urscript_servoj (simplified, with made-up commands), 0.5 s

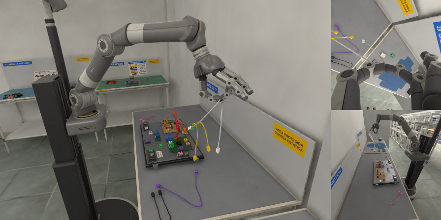R joints 41 38 0 52 -22 75 -12, 649 -520 486, 32 -30 -90, 57 -69 44, 0, tips 0 -13 158, 30 94 176, 0 6 160, -30 94 176. Torso joints 882. Base. Camera 302 -1188 739, 18 92 -36, 98 -21 -6
servoj([0.7173, 0.6688, -0.0016, 0.9065, -0.3841, 1.3119, -0.2127])
rq_move(255)
set_thumb([0.000, -0.013, 0.158])
set_index([0.030, 0.094, 0.176])
set_middle([0.000, 0.006, 0.160])
set_ring([-0.030, 0.094, 0.176])
set_torso([0.882])
set_base([0.000, 0.000, 0.0000])

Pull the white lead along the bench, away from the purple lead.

servoj([0.7177, 0.6704, -0.0017, 0.9031, -0.3850, 1.3154, -0.2156])
set_thumb([0.000, -0.007, 0.155])
set_middle([0.000, -0.004, 0.155])
set_ring([-0.030, 0.095, 0.176])
set_base([0.000, 0.000, -0.0002])
